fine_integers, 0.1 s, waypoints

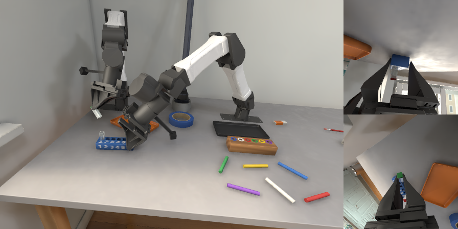R 291 -315 106, 33 -15 -93, -91 19 -36, 12. L 367 -167 19, 8 -69 -72, 99 12 -1, 47. Camera 826 -30 361, -90 -2 -44, -5 100 7
29125,-31527,10610,-18293,22933,-4950,1197,36715,-16714,1878,16492,18668,-6736,4651

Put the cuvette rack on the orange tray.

29152,-31455,10585,-18235,22937,-4906,994,36715,-16737,1876,16655,18702,-6727,2992
